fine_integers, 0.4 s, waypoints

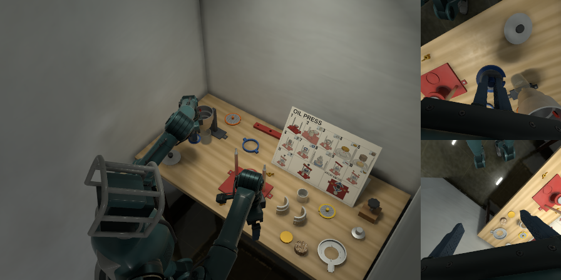R 406 -91 1203, 0 0 -100, 0 100 0, 110. L 339 509 983, 1 0 -100, 2 100 0, 12. Base. Camera 203 -694 2307, 11 65 -75, 97 -24 -6
40643,-9139,120295,-5,31415,-4,11000,33943,50863,98345,379,31329,24,1245,0,0,0

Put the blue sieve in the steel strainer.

40641,-9143,120291,-5,31415,-6,11000,36008,54610,101356,7376,30452,53,21,-11,-1,0
